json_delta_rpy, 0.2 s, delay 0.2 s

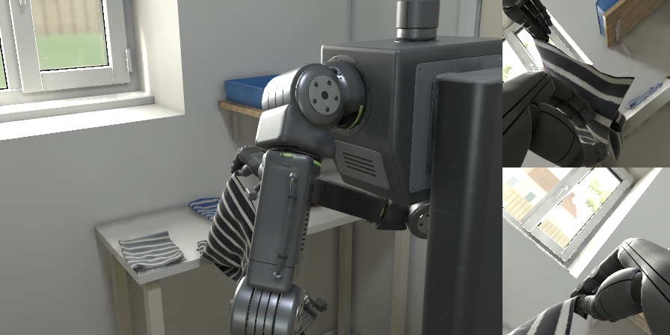R 489 88 1053, 83 3 -56, 56 2 83, 0, tips 10 35 105, 17 40 105, 2 40 106, -10 38 102, -23 40 92. L 370 96 833, 82 -17 -55, -54 11 -83, 26, tips 12 -20 104, 17 -58 105, 3 -58 105, -11 -59 102, -23 -60 92. Base. Camera -562 692 1420, 82 -50 -29, -53 -85 -3

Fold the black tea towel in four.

{"right": {"position": {"x": -3.1, "y": 0.4, "z": 1.4}, "rotation": {"roll": 0.0, "pitch": -0.2, "yaw": 0.0}}, "left": {"position": {"x": -2.4, "y": 0.3, "z": 1.1}}}
